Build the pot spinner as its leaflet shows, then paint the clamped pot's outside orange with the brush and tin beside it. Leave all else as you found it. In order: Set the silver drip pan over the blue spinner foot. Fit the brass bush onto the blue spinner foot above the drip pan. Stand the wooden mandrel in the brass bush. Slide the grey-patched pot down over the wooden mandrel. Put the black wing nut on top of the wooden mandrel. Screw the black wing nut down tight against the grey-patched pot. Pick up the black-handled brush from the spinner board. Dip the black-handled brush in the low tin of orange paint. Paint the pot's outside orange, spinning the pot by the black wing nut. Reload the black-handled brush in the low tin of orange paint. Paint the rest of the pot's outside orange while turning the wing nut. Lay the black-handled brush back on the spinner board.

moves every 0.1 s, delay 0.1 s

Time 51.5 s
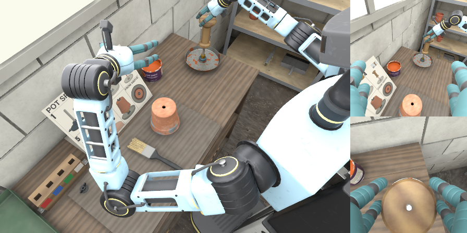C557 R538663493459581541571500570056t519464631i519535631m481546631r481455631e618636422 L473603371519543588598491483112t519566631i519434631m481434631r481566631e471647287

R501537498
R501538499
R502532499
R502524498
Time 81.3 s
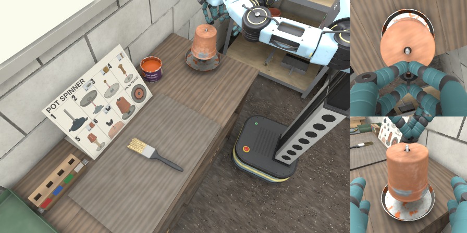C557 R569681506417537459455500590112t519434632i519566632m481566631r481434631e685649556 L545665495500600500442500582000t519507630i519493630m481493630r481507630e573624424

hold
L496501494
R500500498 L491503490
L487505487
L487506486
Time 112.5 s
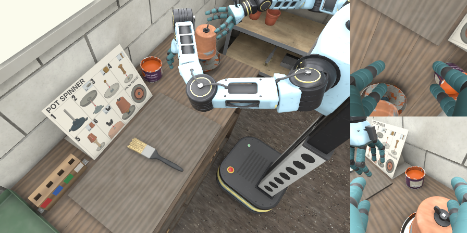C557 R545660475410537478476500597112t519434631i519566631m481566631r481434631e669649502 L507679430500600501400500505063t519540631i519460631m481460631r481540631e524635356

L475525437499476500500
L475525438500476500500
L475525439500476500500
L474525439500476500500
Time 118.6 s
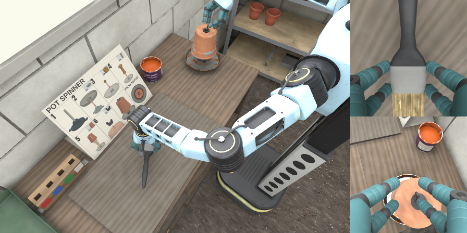C557 R542663484454585475437488577022t518481631i519519631m481520632r481479632e644634503 L474713351500600500401500514044t519529630i519469631m481469631r481530631e536633311

R498502509513489484500t500506498i500493497m500493497r500508497 L501499500500571501500
R498502509512489484500t500501500i500498500m500498500r500503500 L502499500500571501500
R498502509512489484500 L502498500500570501500
R498502508513488484500i500502501r500499501 L502496505500560502500
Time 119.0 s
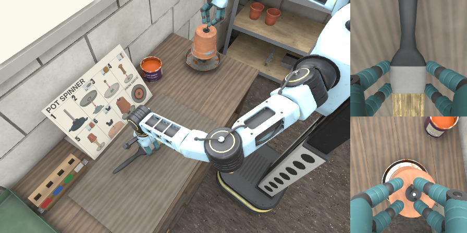C557 R541664487473595483425491566013t518485631i519515630m481515631r481485631e633628499 L474713351500600500442500582044t519529630i519469631m481469631r481530631e536633311

R498502508513488484500t500499500 L501491515501541505500
R498502508512489485500 L501485528503524509500
R499502507511490486500 L501478541506515512500
R500501506509492490500 L501473550508513515500
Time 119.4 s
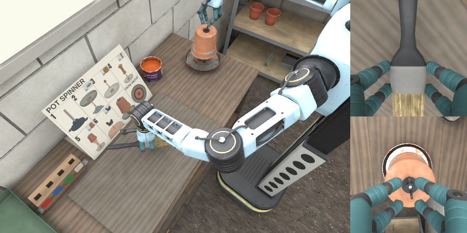C557 R540665490493600493416497554016t518484631i519516631m481516631r481484631e622622491 L473710356494600503486497599044t519529630i519469631m481469631r481530631e536632311

L500470555509513516500e498493501
R502500502503498498500 L500470556509514517500e496495504
R502500501 L500470557509514517500e495499507
L501470556509514517500
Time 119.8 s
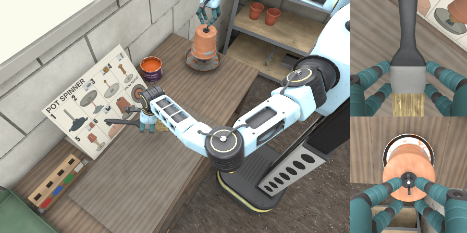C557 R540666491500600500413500549016t518484631i519516631m481516631r481484631e617620486 L472701374477596514503487599044t519529630i519469631m481469631r481530631e535630311

L500470556509514517500
L500470556509515517500
L500471556509515517500
L500472556509514517500
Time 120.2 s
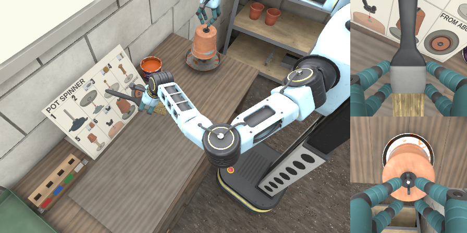C557 R540666491500600500413500549016t518484631i519516631m481516631r481484631e616620486 L471691393463589528523480595044t519529630i519469631m481469631r481530631e534631314

L500474556509514517500
L500478556509514517500
L500482555509514517500
L500487555509514517500
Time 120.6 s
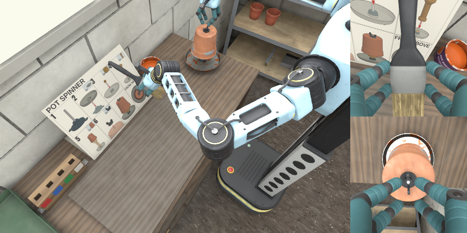C557 R540666491500600500413500549016t518484631i519516631m481516631r481484631e616620486 L470683412453577542542477588044t519529630i519469631m481469631r481530631e531634319

L500491555509514517500
L500494555509514518500
L500496556509515518500
L499497555508515518500
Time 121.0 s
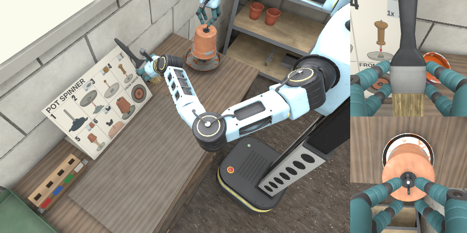C557 R540666491500600500413500549016t518484631i519516631m481516631r481484631e616620486 L469680431447563557560479578044t519529630i519469631m481469631r481530631e529639327

L499499555509514517500
L499501555509514517500
L499504555509514517500
L499505555509514518500
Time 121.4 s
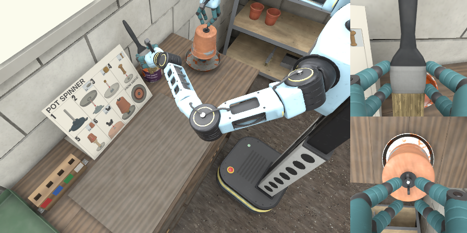C557 R540666491500600500413500549016t518484631i519516631m481516631r481484631e616620486 L468679450448546571575485565044t519529630i519469631m481469631r481530631e528645339

L499505555508514518500
L500505550508513516500
L500504542506511514500
L500503529505507510500
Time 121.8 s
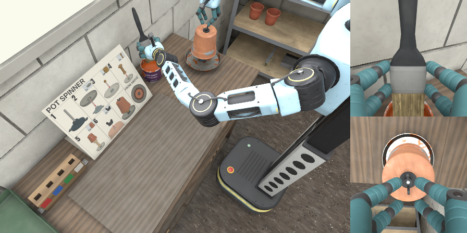C557 R540666491500600500413500549016t518484631i519516631m481516631r481484631e616620486 L467681468453530583586495551044t519529630i519469631m481469631r481530631e529650354

hold
hold
hold
L501500499500500500500
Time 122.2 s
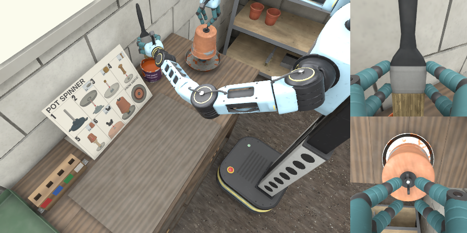C557 R540666491500600500413500549016t518484631i519516631m481516631r481484631e616620486 L467681474455524586589500546044t519529630i519469631m481469631r481530631e530650362

hold
L502499500
hold
hold
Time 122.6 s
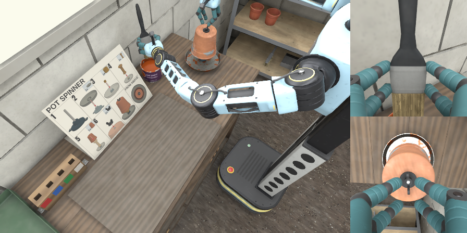C557 R540666491500600500413500549016t518484631i519516631m481516631r481484631e616620486 L467681474455524586589499546044t519529630i519469631m481469631r481530631e530650362

R503499500
R504499500 Lt500477493i500538484m500538484
hold
hold
hold
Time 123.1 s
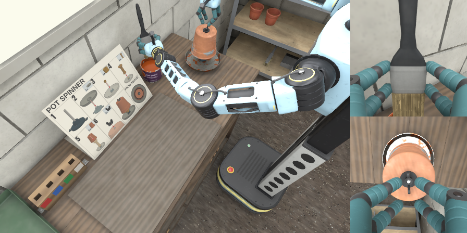C557 R540666492500600500413500549016t518484631i519516631m481516631r481484631e617620486 L467681474455524586589499546044t519530630i519469631m481469631r481530631e530650362

R501508499500498500500 L502504493500501501500
R501516498500497500500 L502510488
R501521498500497500500 L503521486
R501520498 L505530488
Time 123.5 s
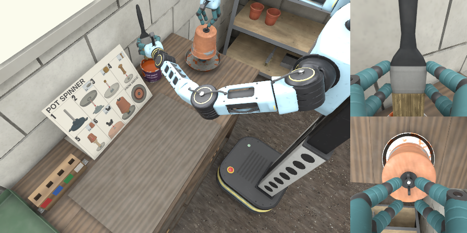C557 R540668492500600500412500548016t518484631i519516631m481516631r481484631e617621486 L467682472455524586589500546044t519530630i519469631m481469631r481530631e530651361

R501514499 L506536490
L507537491e508512507
L506535492e507509509
L505529492
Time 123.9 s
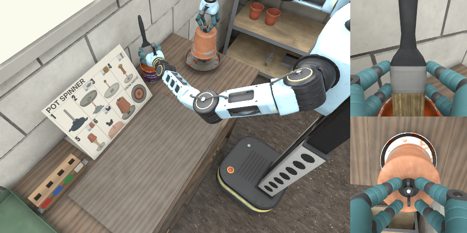C557 R540673491500600500411500546016t518484631i519516631m481516631r481484631e617624486 L468693469456524587589500545044t519530630i519469631m481469631r481530631e533656360

L504519495
L504509497499500500500
hold
hold
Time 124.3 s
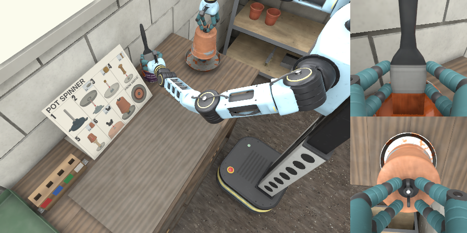C557 R540673491500600500411500546016t518484631i519516631m481516631r481484631e617624486 L469701467456524587589500545044t519530630i519469631m481469631r481530631e535658362

hold
hold
hold
L503498499
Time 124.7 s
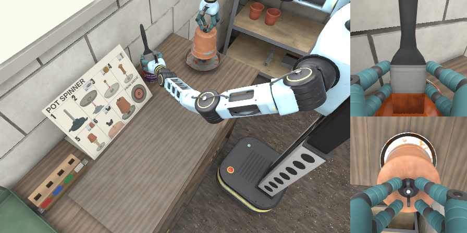C557 R540673491500600500411500546016t518484631i519516631m481516631r481484631e617624486 L469702467456524586589500545044t519530630i519469631m481469631r481530631e534658362

hold
hold
hold
Rt500505500i500495500m500494500r500506500 L502493501
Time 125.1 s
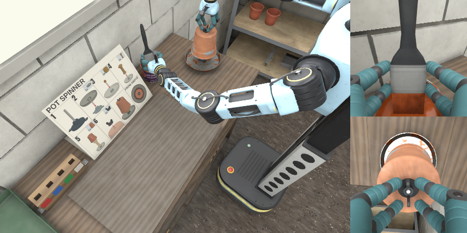C557 R540673491500600500411500546016t518484631i519516631m481516631r481484631e617624486 L469701467456524586589500545044t519530630i519469631m481469631r481530631e534658361

L501487502
Rt500505500i500495500m500494500r500506500 L500481503
Rt500505500i500495500m500494500r500506500 L500479503
Rt500505500i500495500m500494500r500506500 L500478504
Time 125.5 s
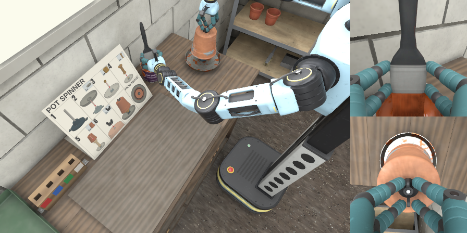C557 R540673491500600500411500546007t518489631i519512631m481511631r481489631e617624486 L469699468456525586589500545044t519530630i519469631m481469631r481530631e534657361

Rt500505500i500495500m500497500r500503500 L500478504
Rt500502499i500498499m500496498r500503498 L500478504
R502500500500504500500t500510494i500485492m500483491r500516491 L500479504
R502500500500522500500t500518489i500473483m500471482r500528482 L500479504
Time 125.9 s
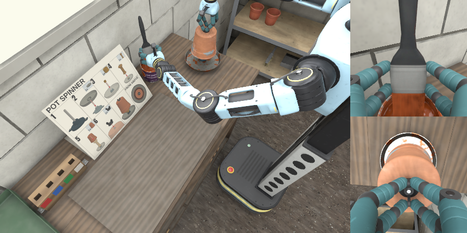C557 R540673491500600500411500546002t518492632i519509632m481509632r481492632e617624486 L468692469456525586589500545044t519530630i519469631m481469631r481530631e532655360

R502499499500543500500t500523486i500467477m500465475r500535476 L500479504
R502498499500559501500r500534476 L503477503501500499500
R502498499500566501500e499500499 L506477501502500497500
R502498499500569500500 L513484497505499492500
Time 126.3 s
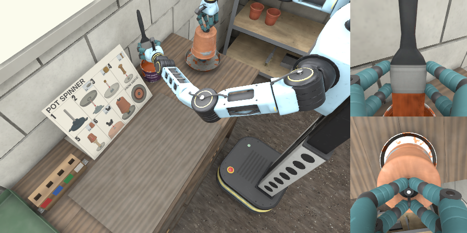C557 R540674491500600500435500576000t518493630i519507630m481508631r481494631e617625486 L467685470456525586589500545044t519530630i519469631m481469631r481530631e531652359

R502498499500569500500 L520492494508498486500
R502498499500569500500 L527499493511497481500
R502498499501565500500 L528501492512497479500
R502498500500547500500 L529502492512497479500
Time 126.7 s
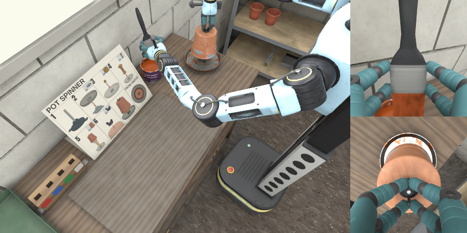C557 R540674491500600500507500600000t518493630i519507630m481508631r481494631e617625486 L472682469458524587587485547044t519530630i519469631m481469631r481530631e533656355

R502498500500526501500 L529502492512498479500
R502498499500510501500 L529502493512498479500
L529502493512498478500
L529502493511497478500
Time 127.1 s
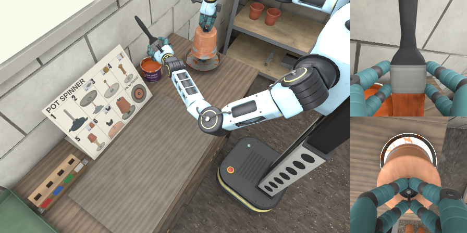C557 R540674491500600500547500588000t518493630i519507630m481508631r481494631e617626486 L481683467460522589579458545044t519530630i519469631m481469631r481530631e538664349

L529502493511497479500
L529502492511497479500
L529502492512497479500
L529502492512497479500
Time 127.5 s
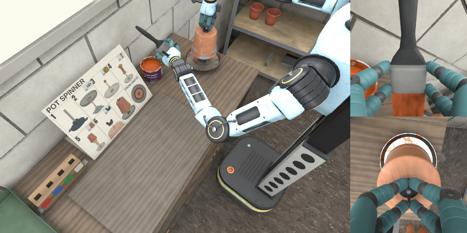C557 R540674491500600500547500588000t518493630i519507630m481508631r481494631e617626486 L490684465463520591564434541044t519530630i519469631m481469631r481530631e545671346

L529502493512497479500
L528502493512498479500
L528502493512498478500
L528502493512498478500
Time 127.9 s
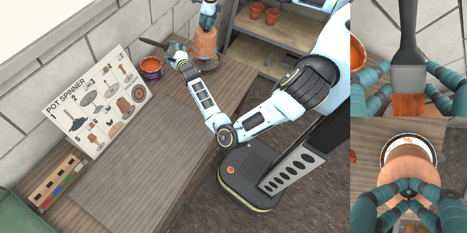C557 R540674491500600500547500588000t518493630i519507630m481508631r481494631e616626486 L499685462464517592544416532044t519530630i519469631m481469631r481530631e555678343

L529503493511497478500
L529502493511497479500
L528502493511497480500e529512497
Re499496499 L526502498510497482500e525510500
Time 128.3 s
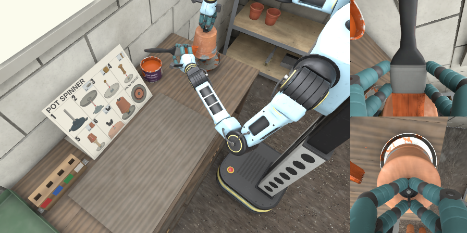C557 R540674491500600500547500588000t518493630i519507630m481508631r481494631e616626486 L508686460466514593520404521044t519530630i519469631m481469631r481530631e565683342

L523502504509498485500e522509507
L518500514506499490500e517507517
L512500521e511505524
L508499524501500498500e506503525
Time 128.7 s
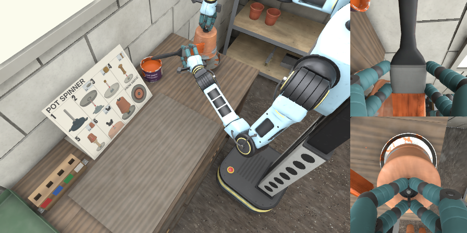C557 R540674491500600500547500588000t518493630i519507630m481508631r481494631e616625486 L516686461465510593501401511044t519530630i519469631m481469631r481530631e573686343

L506499521e503501522
L504498513
hold
Rt500521488i500468477m500465475r500532477
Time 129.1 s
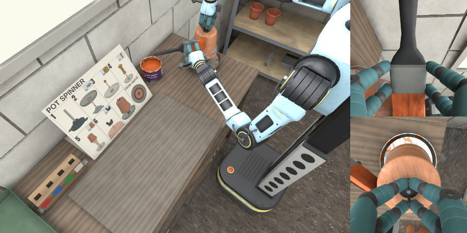C557 R540674491500600500547500588000t518493630i519507630m481508631r481494631e617625486 L517686468465510593499401510044t519530630i519469631m481469631r481530631e575687350

L503499502
hold
hold
hold
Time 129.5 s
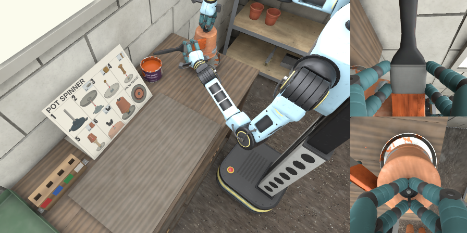C557 R540674491500600500547500588000t518493630i519507630m481508631r481494631e617625486 L517686468466510593500401511044t519530630i519469631m481469631r481530631e574687350

R502498500500478500500 L502499500
R502498500500456500500 L502499499
R502498500500438500500
R502498499500433501500
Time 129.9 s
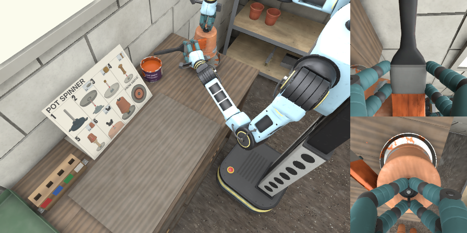C557 R540674491500600500529500596000t518493630i519507630m481507631r481493631e616625486 L518686468466510594499401511044t519530630i519469631m481469631r481530631e574687350

R502498499500431501500
R502498499500431500500e500494500
R502498500500431500500
R502498500500431500500
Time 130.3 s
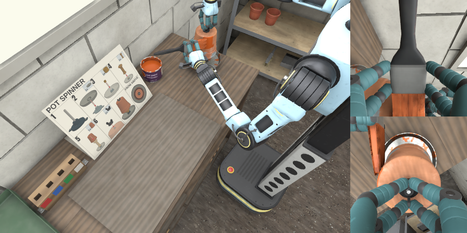C557 R540674491500600500454500589000t518493630i519507630m481507631r481493631e617625486 L518686468466510594499401511044t519530630i519469631m481469631r481530631e574687349

R502498499499431500500
R502498499500430500500
R502498499500430500500
R502498499500430500500
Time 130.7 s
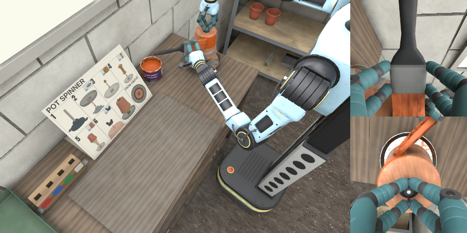C557 R540674491500600500405500530000t518493630i519507631m481507631r481493631e617624486 L518686468466510594499401511044t519530630i519469631m481469631r481530631e574687350

R502498499500431500500e499496499
R502498499500431500500 Lt500478494i500538483m500537484r500464486
R502498499500431500500
R502498499500430500500
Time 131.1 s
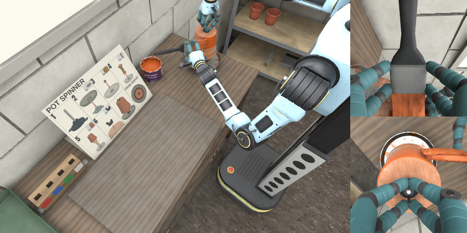C557 R540674491500600500411500453000t518493630i519507631m481507631r481493631e617623487 L518686468466510594499401510044t519530630i519469631m481469631r481530631e574687349

R502498499500430499500
R502498499500430499500e497495496
R502498499500431500500
R502498499500431500500
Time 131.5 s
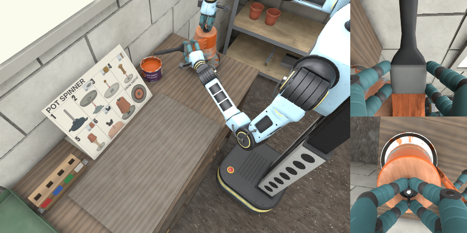C557 R540674491500600500471500404000t518493630i519507631m481507631r481493631e617623486 L518686468466510594499401510044t519530631i519469631m481470630r481530631e574687350

R503498499500431500500
R503498499500431500500
R502498499500430500500
R502498500500434500500
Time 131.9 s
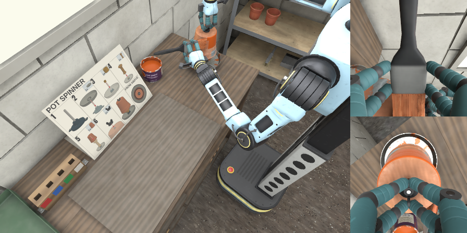C557 R540674491500600500548500412000t518493630i519507631m481507631r481493631e617623486 L518686468466510594499401510044t519530631i519469631m481470630r481530631e574687349

R502498499501452500500
hold
hold
hold
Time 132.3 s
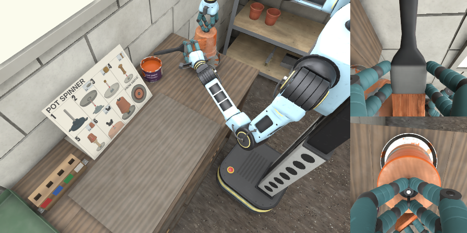C557 R540674491500600500589500454000t518493630i519507631m481507631r481493631e617623486 L518686468466510594499401510044t519530631i519470631m481470630r481530631e574687349

R503498500500499500500
hold
hold
hold
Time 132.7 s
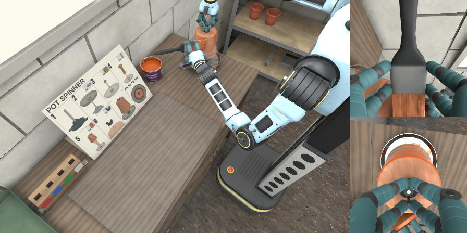C557 R540674491500600500590500456000t518493630i519507631m481507631r481493631e617623486 L518686468466510594499401510044t519530631i519470631m481470630r481530631e574687349

L500499491
L498499482
L494499474499499502500
L491499474498500505500
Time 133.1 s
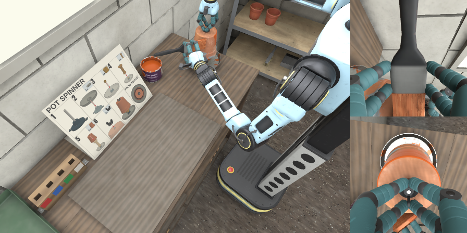C557 R540674491500600500590500456000t518493630i519507630m481507631r481493631e617623486 L517686466466510593499401511044t519530631i519470631m481470630r481530631e574687347

L485498483495501510500
L481497494492502515500
L477496503490503519500
L475495506489503521500
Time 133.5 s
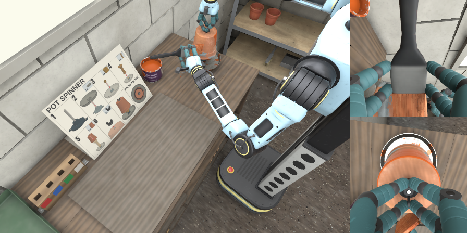C557 R540674491500600500590500456000t518493630i519507630m481507631r481493631e617623486 L513686459466512593508401515044t519530631i519470631m481470630r481530631e569685341

L475496506489503522500
L474495506489502522500
L475495506489502522500
L476495507489502521500
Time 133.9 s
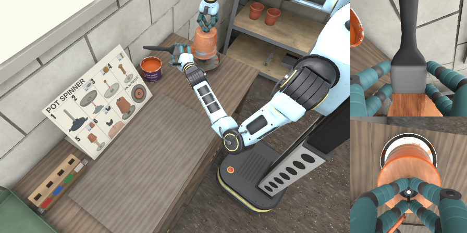C557 R540674491500600500590500456000t518493630i519507630m481507631r481493631e617623486 L504685461465515593532409526044t519530631i519470631m481470630r481530631e559680342

L476495506489503521500
Rt500520489i500467476m500466474 L475495506489503521500
L475495506488503521500
L475495506488502522500
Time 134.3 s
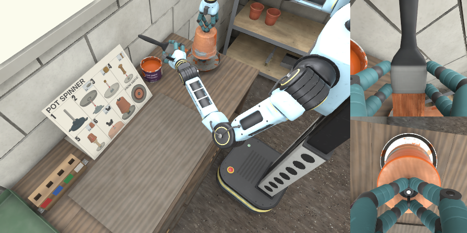C557 R540674491500600500590500456000t518493630i519507630m481507631r481493631e617623486 L495684464464518592554423536044t519530631i519470631m481470630r481530631e549675344

L476495506488502522500
L475496506489502522500
L475496506489503521500
L475495506489503521500
